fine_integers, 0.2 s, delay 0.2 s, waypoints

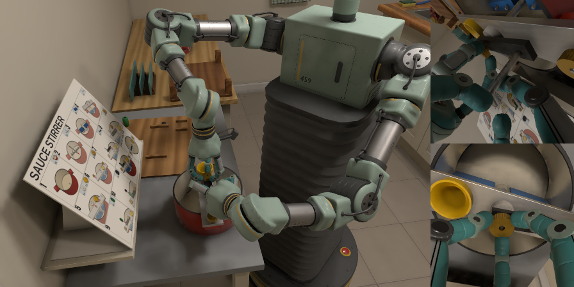R 467 -130 152, 0 0 -100, 80 60 0, 23, tips 0 -20 146, 17 9 147, -17 10 147. L 520 -78 166, -28 -84 -47, 39 35 -85, 10, tips 0 -1 146, 16 -10 108, -16 -10 108. Base. Camera 926 350 788, -57 -54 -62, -67 74 -3
46716,-13037,15184,13966,28131,75,2308,0,-2002,14648,1661,945,14665,-1696,961,14661,51989,-7809,16592,-7690,-25528,16042,962,0,-58,14622,1618,-960,10848,-1633,-978,10835,0,0,0

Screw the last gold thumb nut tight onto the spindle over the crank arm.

46671,-13035,15187,16720,26594,70,808,0,-1045,14211,586,385,14084,-433,273,14000,52001,-7843,16586,-7622,-25562,16005,1074,0,-46,14713,1608,-963,10807,-1605,-965,10831,-20,-3,2
